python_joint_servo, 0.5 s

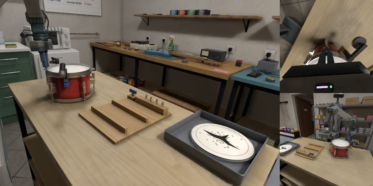R joints -35 45 36 82 -31 63 122, 389 486 159, 4 -4 -100, 69 72 0, 5. Torso joints 572. Base. Camera 198 -491 381, 60 70 -37, 77 -63 6
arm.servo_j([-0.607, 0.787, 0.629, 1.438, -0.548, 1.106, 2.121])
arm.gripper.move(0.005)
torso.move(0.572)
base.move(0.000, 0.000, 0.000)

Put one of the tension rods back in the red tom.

arm.servo_j([-0.610, 0.789, 0.627, 1.437, -0.550, 1.106, 2.122])
arm.gripper.move(0.016)
